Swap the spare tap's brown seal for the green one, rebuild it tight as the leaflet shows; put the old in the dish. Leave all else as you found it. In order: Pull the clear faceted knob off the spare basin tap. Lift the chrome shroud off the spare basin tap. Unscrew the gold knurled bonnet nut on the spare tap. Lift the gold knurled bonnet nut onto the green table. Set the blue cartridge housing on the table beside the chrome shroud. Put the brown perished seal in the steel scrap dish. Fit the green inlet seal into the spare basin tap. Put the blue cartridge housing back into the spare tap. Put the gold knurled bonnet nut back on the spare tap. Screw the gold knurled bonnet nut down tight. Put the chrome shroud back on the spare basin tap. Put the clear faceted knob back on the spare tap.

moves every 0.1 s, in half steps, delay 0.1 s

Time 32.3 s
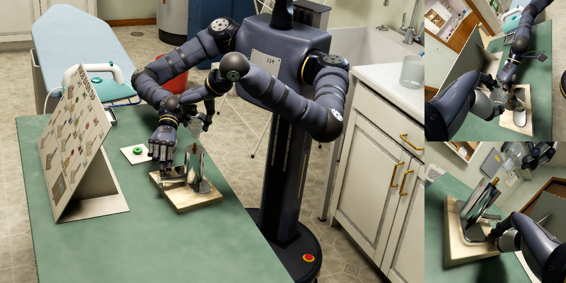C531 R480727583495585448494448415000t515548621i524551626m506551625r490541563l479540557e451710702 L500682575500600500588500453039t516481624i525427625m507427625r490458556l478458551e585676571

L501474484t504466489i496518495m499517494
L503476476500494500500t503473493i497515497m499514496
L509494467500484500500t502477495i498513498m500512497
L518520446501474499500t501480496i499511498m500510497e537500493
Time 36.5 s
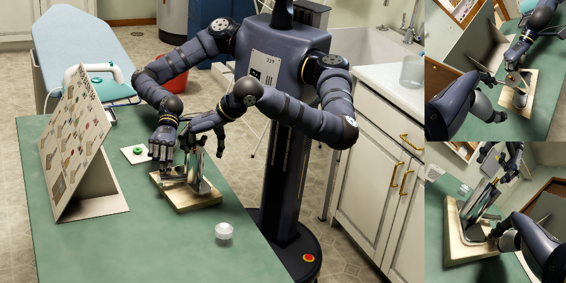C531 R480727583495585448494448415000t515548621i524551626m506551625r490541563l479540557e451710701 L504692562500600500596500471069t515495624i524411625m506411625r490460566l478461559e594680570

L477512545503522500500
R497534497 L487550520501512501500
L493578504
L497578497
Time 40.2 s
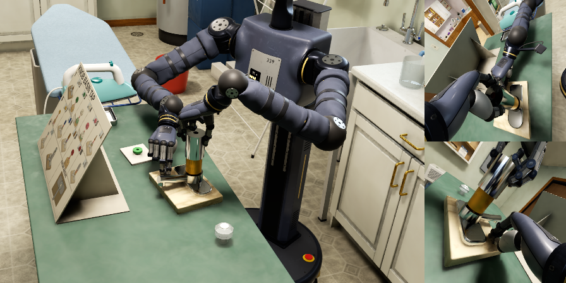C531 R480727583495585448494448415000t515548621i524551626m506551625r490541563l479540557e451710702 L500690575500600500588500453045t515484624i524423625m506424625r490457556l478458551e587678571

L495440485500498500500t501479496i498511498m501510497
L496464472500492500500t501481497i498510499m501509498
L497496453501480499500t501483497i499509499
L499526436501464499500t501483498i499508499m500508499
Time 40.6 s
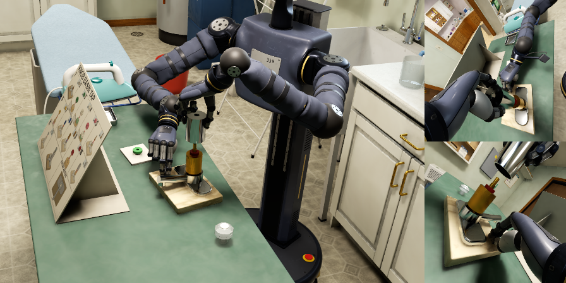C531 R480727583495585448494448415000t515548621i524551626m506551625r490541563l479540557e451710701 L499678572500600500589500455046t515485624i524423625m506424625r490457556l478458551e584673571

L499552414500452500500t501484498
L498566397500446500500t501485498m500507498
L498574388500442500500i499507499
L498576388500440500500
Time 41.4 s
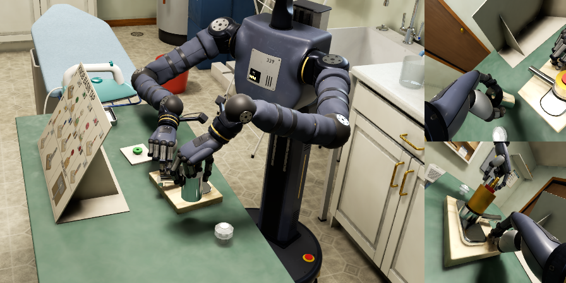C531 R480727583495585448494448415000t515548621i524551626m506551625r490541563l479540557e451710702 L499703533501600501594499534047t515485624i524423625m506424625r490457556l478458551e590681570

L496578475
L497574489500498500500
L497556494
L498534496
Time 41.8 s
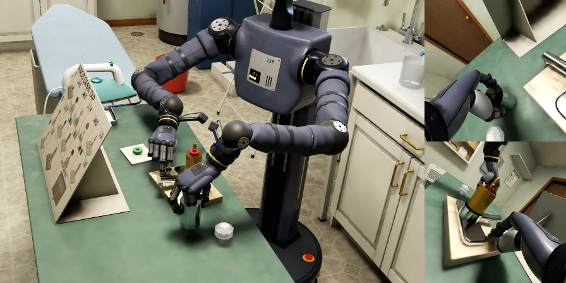C531 R480727583495585448494448415000t515548621i524551626m506551625r490541563l479540557e451710702 L499717528500600500593500538047t515485624i524423625m506424625r490457556l478458551e590686571

L498518496
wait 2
L497504497t501493500i499503500m500503500
Lt500500501i500501500m500501500
L497502494t500501500i500498500m500499500
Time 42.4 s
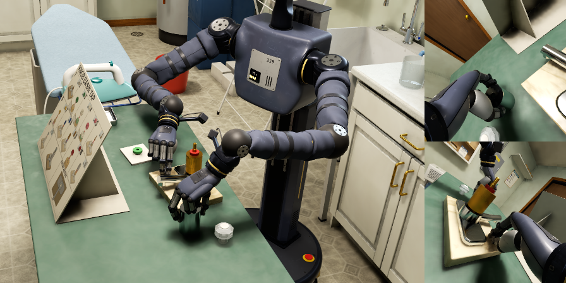C531 R480727583495585448494448415000t515548621i524551626m506551625r490541563l479540557e451710701 L499721528500600500593500538048t515486625i524423626m506424626r490457556l478458551e591688571

L497502494t500502500i500497500m500497500
L497500497t500503499i500496500m500496500
L497494497t500507500i500492500m500491500r500501502l500501501
L497476494t500505500i500494500r500503503l501503503
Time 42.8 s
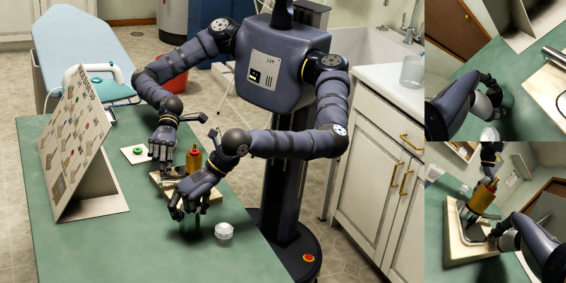C531 R480727583495585448494448415000t515548621i524551626m506551625r490541563l479540557e451710702 L499720528500600500593500538057t515490624i524418626m506419626r490457556l478458551e591688571

L497456497t500502500r500501505l501502505
L496440507r500501504
L498436517500504500500r500499505l500500502
L498452523500524500500r500501505l500500503
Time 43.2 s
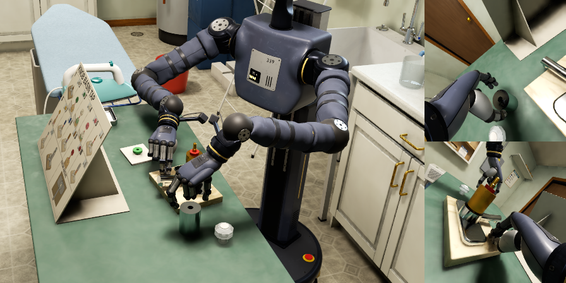C531 R480727583495585448494448415000t515548621i524551626m506551625r490541563l479540557e451710702 L499709530500600500593500537063t515492625i524415626m506414626r490459561l479461555e590684571

L498470531501548499500e496480499
L496474557501570499500r500501503l500500503
L497466582503586500500
L498462596503596500500
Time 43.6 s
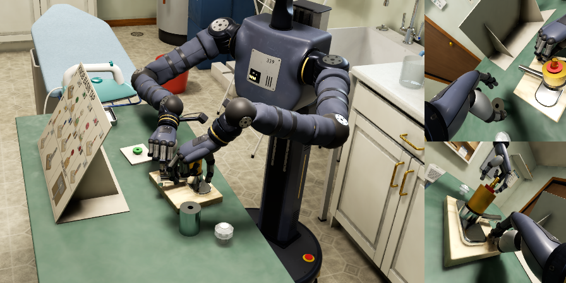C531 R480727583495585448494448415000t515548621i524551626m506551625r490541563l479540557e451710702 L500700541500600500600500497063t515492624i524415626m506414626r490460566l478461558e589680570

L498460599501598501500
L496462598501598499500
L496466592501594499500
L495478572503582500500
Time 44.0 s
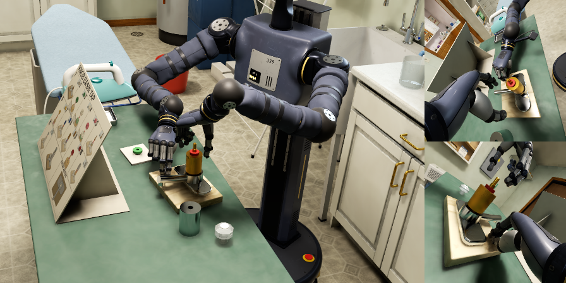C531 R480727583495585448494448415000t515548621i524551626m506551625r490541563l479540557e451710701 L500690566500600499565500424063t515492624i524415626m506414626r490460566l478461559e577676573

L497500550501574499500e452476516
Re504508501 L498532528501576499500e457468517
L498558514501580499500e455468521
L497566503501574499500e453474521
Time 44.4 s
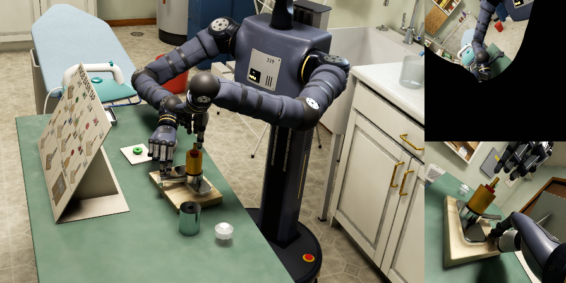C531 R480727583495585448494448415000t515548621i524551626m506551625r490541563l479540557e451710702 L500693574500600500519500402063t515492624i524415626m506414626r490460566l478461559e569672576

L496564499501568499500e454470526
L497562497500562500500e460464525
L497552494500550500500e463466525
L498538493500536500500e472476521
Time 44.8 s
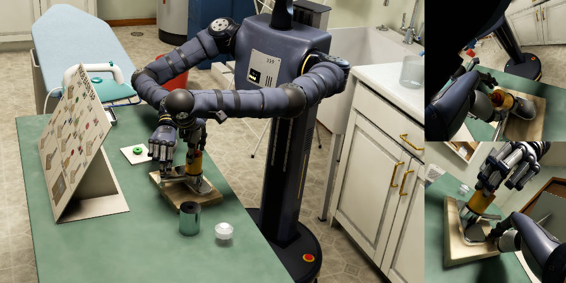C531 R480727583495585448494448415000t515548621i524551626m506551625r490541563l479540557e451710701 L500707575500600500466500406063t515492624i524415626m506414626r490460566l478461559e558663583

L498520493500520500500e486490512
Le494500503
hold
hold
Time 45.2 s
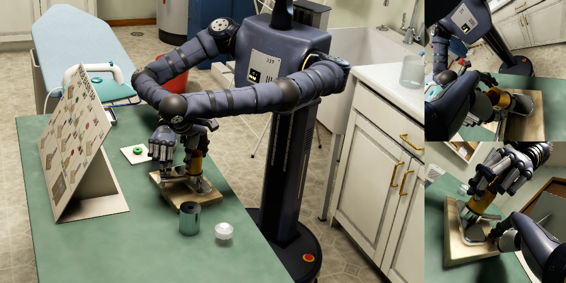C531 R480727583495585448494448415000t515548621i524551626m506551625r490541563l479540557e451710701 L500709575500600500458500409063t515492624i524415626m506414626r490460566l478461559e556662584

hold
Lt500499500i500501500m500502500
Lt500490500i500509500m500510500
Lt500488500i500511500m500512500
Lt500489500i500512500m500512500
Lt500491500i499506500m500506500
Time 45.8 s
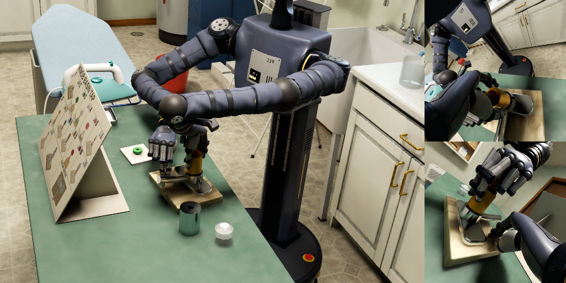C531 R480727583495585448494448415000t515548621i524551626m506551625r490541563l479540557e451710701 L500709575500600500458500409049t515485625i524422626m506422626r490460566l478461559e556662584

Lt500502500i499506500
Lt501491498i499505499m500506498r500500499
Lt502474493i499513497m500514495r500500497l501500498
Lt503465488i498516495m499517493
L497506494503492500500t502472492i498513496m499514495r500500497l501499497
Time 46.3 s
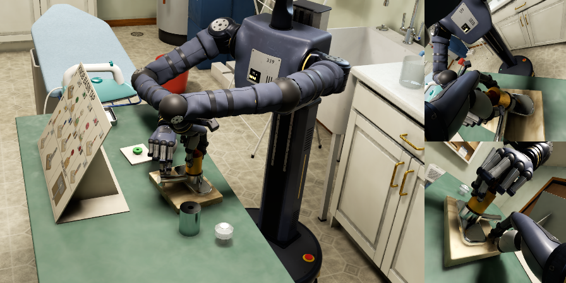C531 R480727583495585448494448415000t515548621i524551626m506551625r490541563l479540557e451710701 L500709575500600500458500409038t515480624i524428626m506427625r490460565l479461558e556662584

L497506497503480500500t503470491i498516496m499517495r500500497
L497504497500468500500t503468490i498518496m500518494r500500497l500500498
L497504497500460500500t503465488i498518495m500519493r500500497l500500498
L496506496500452500500t502469491i498516496m500516495r500500497l500500498e544492476
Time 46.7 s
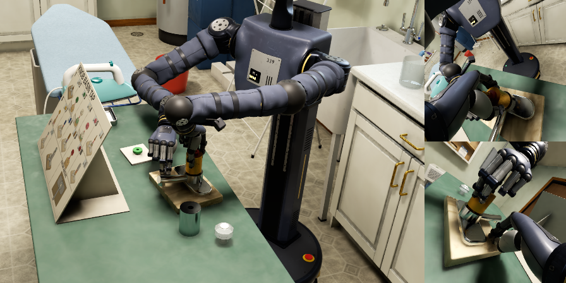C531 R480727583495585448494448415000t515548621i524551626m506551625r490541563l479540557e451710702 L500710575500600500475500403037t515480624i524429625m506428625r490460561l479460555e559662582

L496506496501448499500t502474493i498513497m500514496l500499498
L496504496501446499500t502472492i498514496m500515495r500499497l500499498
L497506494501446501500t503471491l500499498
L497506494501462501500t503471492l500499498
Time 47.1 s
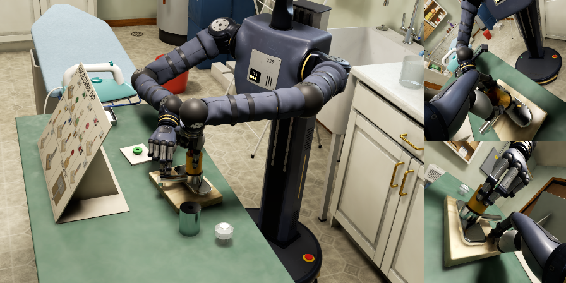C531 R480727583495585448494448415000t515548621i524551626m506551625r490541563l479540557e451710701 L500709575501600500514500401037t515480624i524429625m506428625r490459558l478459553e570661577

Lt502474493i498513497m500514496r499499499
Lt503470491i498515496m499516494
L496506496500500500500r499499499
Lr500498499
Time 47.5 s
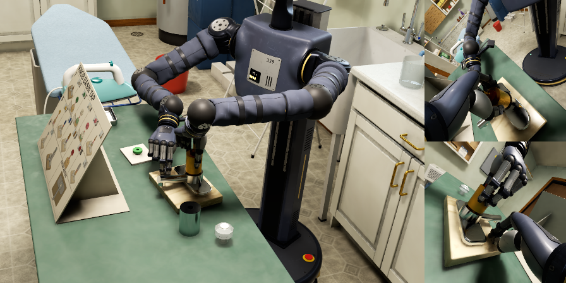C531 R480727583495585448494448415000t515548621i524551626m506551625r490541563l479540557e451710701 L500710575500600500526500403037t515480624i524429625m506428625r490458556l478458551e576661574

Lt503472492i498514496m500514495r500499499
L496506493500488500500t501487498i499506499m500507499
L496504493500474500500t500499500i500501500m500501500r500501501e528490493
L497506494500454500500i500501500m500501500e546486489
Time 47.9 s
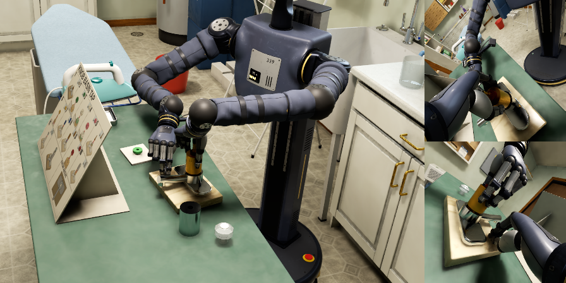C531 R480727583495585448494448415000t515548621i524551626m506551625r490541563l479540557e451710701 L500709575500600500535500406039t515481624i524428625m506427626r490458556l478458551e579660574

L496506493501434499500
L497506492501416499500t500493499m501503499r500501509l501503508e578478490
L498504493500402500500t501483497i498507499m500507498r500501507l501502507e582460497
L498504493500404500500t502472493i497514497m500513496r500500503l501501504
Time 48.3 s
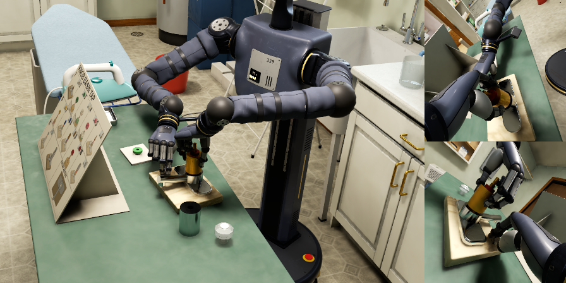C531 R480727583495585448494448415000t515548621i524551626m506551625r490541563l479540557e451710702 L500710575501600500582499443039t515480624i525427626m506426626r490460563l479461557e594655572

L497504494501414501500t504464488i497520495m499518493r500500497l500499498e544442514
L496504493500422500500t503467489i497519495m500518494r500500497
L496504493500426500500t503469491i498517496m500516495r500500497l500500498
L497504494500430500500t502472492i498515496m500514495r500499497l500499498e483410542
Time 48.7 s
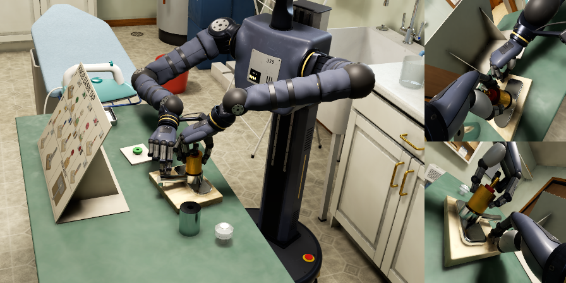C531 R480727583495585448494448415000t515548621i524551626m506551625r490541563l479540557e451711701 L500710575501600500600499494037t515479624i525428626m506427625r490459560l479460555e600644574

L497504494500434500500t502475493i498513497m500512496l500499498
L498504493501436499500t502482496i498509498m500509497r500499497l500499498
L498504493501436499500t501487498i498507499m500506499l500499498e463456534
L498504493500434500500t501489498i498506499m500506499r500499498l500499498e475494507
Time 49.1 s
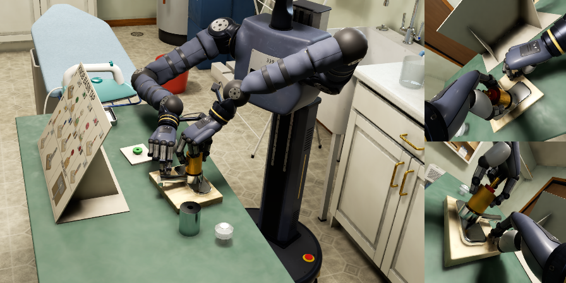C531 R480727583495585448494447415000t515548621i524551626m506551625r490541563l479540557e451711701 L500710575501600500588499547038t516480624i525427626m506427625r490458557l478459552e592624586

L498504493500434500500t501490498e478518491
L498506493500420500500t501488498i498508499m500507498e467538480
L497504492500402500500t500484497i498510498m500508497e448556476
L497504492501392499500t500479495i498512497m500510496e425540495
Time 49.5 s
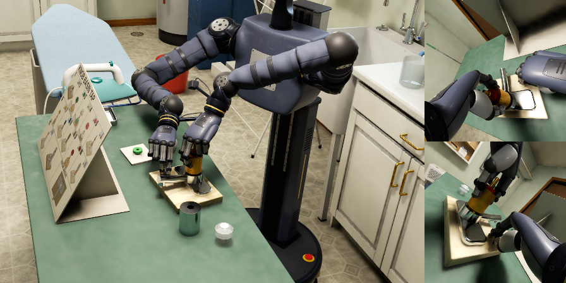C531 R480727583495585448494447415000t515548621i524551626m506551625r490541563l479540557e451710701 L500709575500600500545500590038t516481625i524428626m506428626r490458556l478458551e585632582

L498504493501388499500m500509497r499499500
L500504494500388497500t501476494
L500504494500388497500t502473493i498511497m499510497e411514534
L500504494501388499500
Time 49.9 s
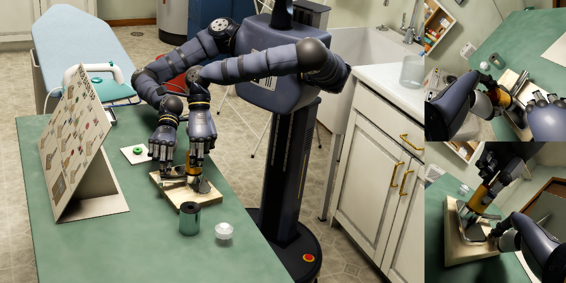C531 R480727583495585448494448415000t515548621i524551626m506551625r490541563l479540557e451710701 L500710575500600500463500593038t515481624i524429625m506428625r490457556l478458551e566635588

L500504494500388500500
L500504494501390499500e436540525
L500504494501392499500e446536526
L498504496501426499500t502475494
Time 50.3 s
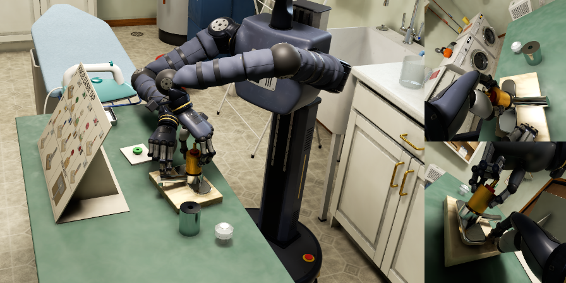C531 R480727583495585448494447415000t515548621i524551626m506551625r490541563l479540557e451710701 L500709575500600500406500535037t515481624i524429625m505428625r490457556l478458551e552643594

hold
hold
L500504494500506500500t502480496i499509499m500508498
L500504494501518499500t501492499i500504499m500503499
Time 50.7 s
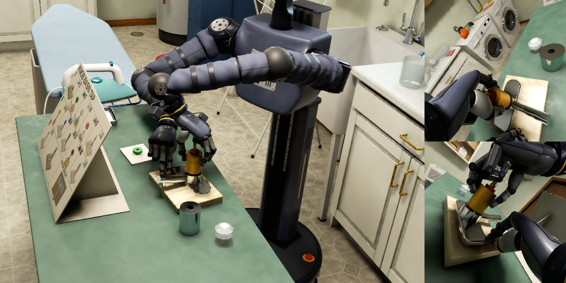C531 R480727583495585448494448415000t515548621i524551626m506551625r490541563l479540557e451710701 L500709575500600500403500525037t515481624i524429625m505428625r490457556l478458551e550644594

L500504494503542500500t500501500i500499500m500499500
L500504494501566501500t499501500i500498500m500498500e529466492
L498504493501588501500t499502500i500497500m500496500
L498504496501602499500t499503500i500496500m500496500
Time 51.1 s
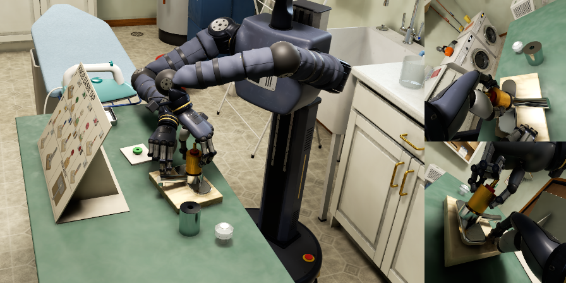C531 R480727583495585448494448415000t515548621i524551626m506551625r490541563l479540557e451710701 L500709575500600500419500558042t516484625i524427625m505427625r490457556l478458551e554640593

L498504496501608499500i500495500m500495500r500502503l501502502e572482464
L496502496501608501500m501497500r500503504l500501503
L496502496501608501500m501498500r500502507l501502506
L496504496500608500500t500499500l500501504e592496466
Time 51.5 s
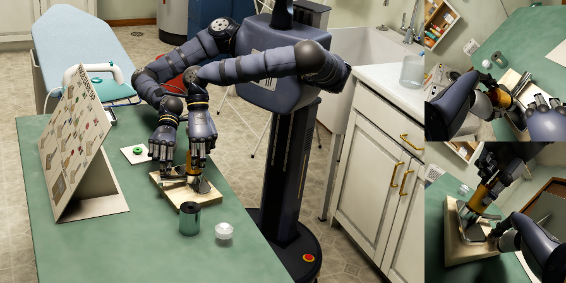C531 R480727583495585448494448415000t515548621i524551626m506551625r490541563l479540557e451710702 L500710575500600500497500600049t515486625i524422625m506422625r490460560l478460554e574636584

L496504496501608501500r501501503
L498504496503606500500r500500502l500500502e595520469
L498504496501600501500r500500502
L497504494501594501500r500500502
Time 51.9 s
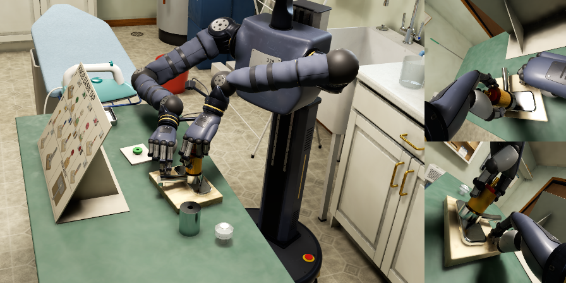C531 R480727583495585448494448415000t515548621i524551626m506551625r490541563l479540557e451710702 L500709575500600500570500571049t515485625i524422625m506421625r490460564l478460558e593639577

L497504494501586501500r500500502l501500501e552534483
L496504493501578501500l501500501
L496504493503572500500
L497504494503572500500l500501501e513568480
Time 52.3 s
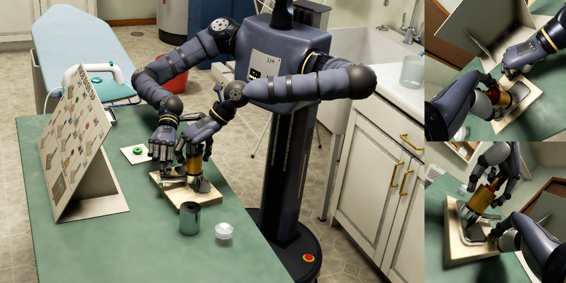C531 R480727583495585448494448415000t515548621i524551626m506551625r490541563l479540557e451710702 L500709575500600500597500524049t515485625i524422625m506421625r490460566l479460559e601645574

L497504494500576500500
L498506493500578500500
L497504494500584500500
L497504497500592500500
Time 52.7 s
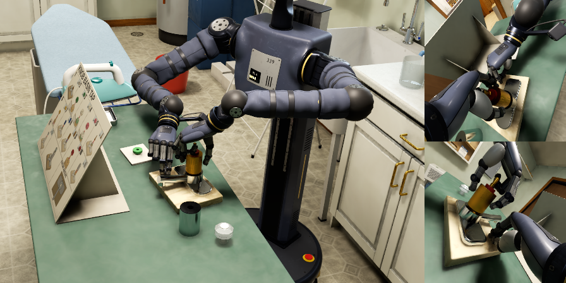C531 R480727583495585448494448415000t515548621i524551626m506551625r490541563l479540557e451710702 L500709575500600500591500459049t515485625i524422625m506421625r490460566l478461560e599661570

L497504497500598500500
L496504496500604500500e404520512
L496504496501608499500
L497504497501610499500
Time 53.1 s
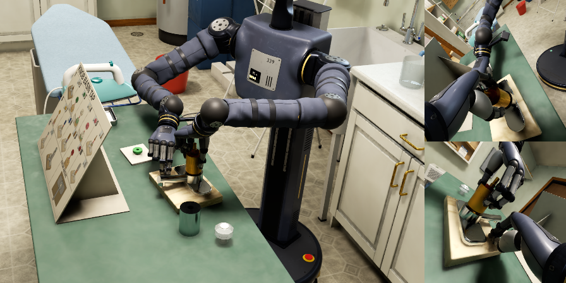C531 R480727583495585448494448415000t515548621i524551626m506551625r490541563l479540557e451710702 L500709575500600500546500411049t515485625i524422625m506421625r490460566l478461560e585666571

L498504496500596500500e397496537
L498504496499572499500
L498502493499556499500
L497504494499550499500e450484530
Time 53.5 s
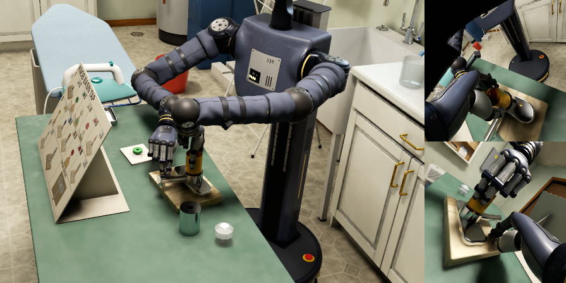C531 R480727583495585448494448415000t515548621i524551626m506551625r490541563l479540557e451710701 L500709575500600501482501402049t515485625i524422625m506421625r490460566l478461560e564666579

L497504494499544499500e461468530
L497502494499526499500
hold
hold
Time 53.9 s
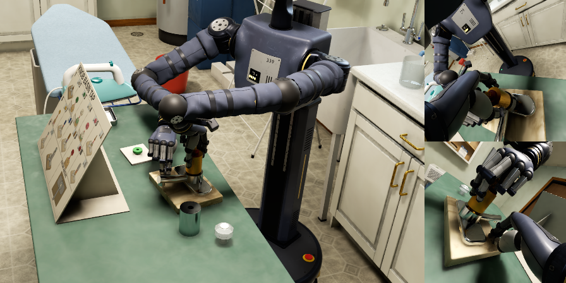C531 R480727583495585448494447415000t515548621i524551626m506551625r490541563l479540557e451710701 L500709575500600500458500409049t515485625i524422625m506421625r490460566l478461560e556662584

L498504496500500500500
hold
L497504494
L497504494500498500500t500494500i499505500m500505500
L497504494500494500500
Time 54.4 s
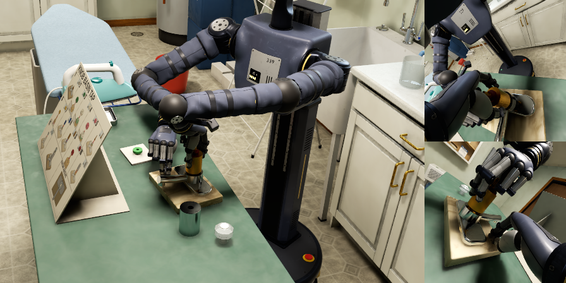C531 R480727583495585448494448415000t515548621i524551626m506551625r490541563l479540557e451710702 L500709575500600500458500409049t515485625i524422625m506421625r490460566l478461560e556662584

L497504494500486500500i500505500m500505500
L497504494501470499500t501495499i500501500m500501499
L498502496501452499500t502481495i499508498m500507497r500500497l501499498e542494476
L498504496500424500500t504469490i498514496m500513495
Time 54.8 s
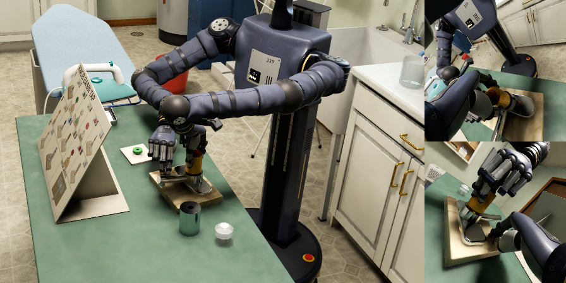C531 R480727583495585448494448415000t515548621i524551626m506551625r490541563l479540557e451710701 L500710575500600500474500403041t514481625i524426625m506425625r490460566l478461560e561662581

L497504494500400500500t504469490i498515496m500514495r500500497l501499497e607490455
L497502494501390501500i498516497m500515496r500500497l501500497
L498502496501388501500t503472492i498516497r500500497e618476471
L496502496499388501500t503474493i498514497m499513497r500500497l500500498
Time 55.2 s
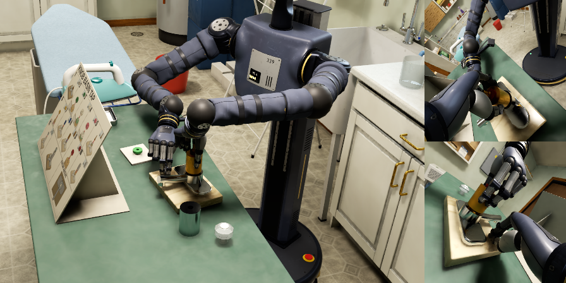C531 R480727583495585448494448415000t515548621i524551626m506551625r490541563l479540557e451710702 L500710575501600500547500411037t515478624i524426625m506426624r490460562l479460556e585659572

L496502496500390500500t502479495i498511498m499510498r500500497l500500498e592454498
L497502494501402501500t501484497i499508499m500507499l500500498
L496502493501414501500t501489498i499506499m500505499r500499497l500499498
L496502493500422500500t500493499i499504499m501503499l500499498e518424525
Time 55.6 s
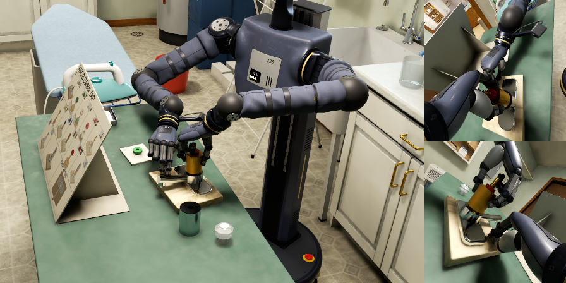C531 R480727583495585448494448415000t515548621i524551626m506551625r490541563l479540557e451710702 L500709575501600500593499462038t515479624i524426625m506427625r490460559l479460554e598651572

L497504494500428500500t500495499i499503499m500502499e495412534
L497504494500434500500t499494499i499504499r500498500l500499500
L496502493500436500500t500490498i499506499m500504499
L497502492501436499500t501484497i499509499m500507499e460432545
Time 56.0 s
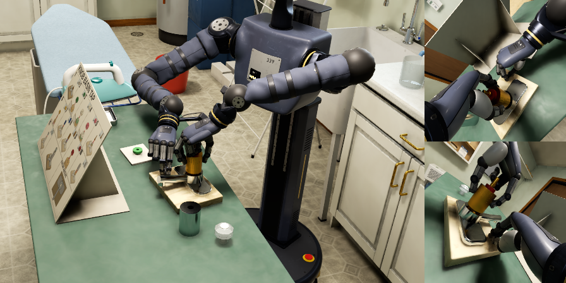C531 R480727583495585448494448415000t515548621i524551626m506551625r490541563l479540557e451710701 L500709575500600500599500516040t515480624i524426625m506426625r490459557l478459552e598634579

L498502493501436499500t501475494i498512498m500511497r499499499e470470524
L498504493500436500500l500500499e479502502
L497504492500430500500t501479495e476524488
L497504492501412499500t501482496i499510498m500508498r500500499e458542480
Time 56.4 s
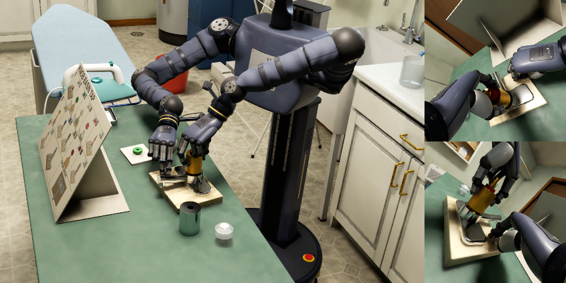C531 R480727583495585448494447415000t515548621i524551626m506551625r490541563l479540557e451710701 L500709575500600500580500560038t515479624i524427625m506427625r490457557l478459552e592626585

L497504492501394499500t500485497i499508499m500507499e432530497
L498504493500388500500t500486498i499507499m500505499e409506521
L498504493499386499500t500488498i499505499m500503499
L498504493500386497500t500489498i499503499m500502499
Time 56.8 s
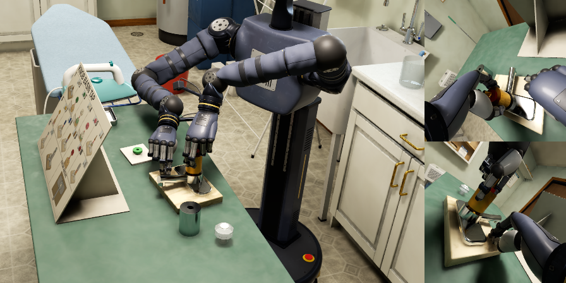C531 R480727583495585448494448415000t515548621i524551626m506551625r490541563l479540557e451710701 L500709575499600500519500598038t515481625i524428625m507428625r490457556l478459551e578631585

L500504494501386499500t500491499i499501500m500501500e417538521
L500504494501386499500t501492499r500500501l501500501
L500504494501388499500t502490499i499502500
L498504496503388500500e438542522
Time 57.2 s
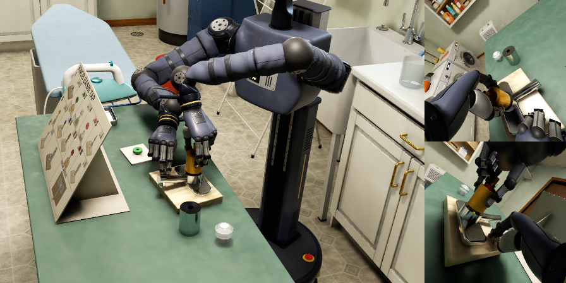C531 R480727583495585448494447415000t515548621i524551626m506551625r490541563l479540557e451710701 L500709575499600499438500578040t513483625i524428625m507427625r490457556l478459551e560637590

L498504496503400500500
L498504496503444500500t504491499m500501499
L498504496503482500500t504493499i500502499r500501501l500501501
Lt504494499r500501502l500501502
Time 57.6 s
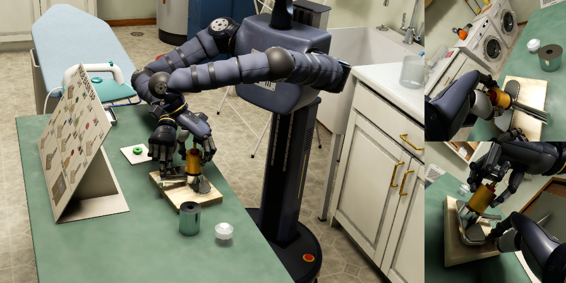C531 R480727583495585448494448415000t515548621i524551626m506551625r490541563l479540557e451710701 L500709575500600499403500523040t513482625i523427626m506427625r490457557l479459552e550645594

Lt504492499r500501502
L498504496503502500500t502494499i500502500r500500501
L500504494503510500500t500498500i500501500m500501500r500500499l500500499
L498504493503524500500t499501500i500499500m500499500e507484501
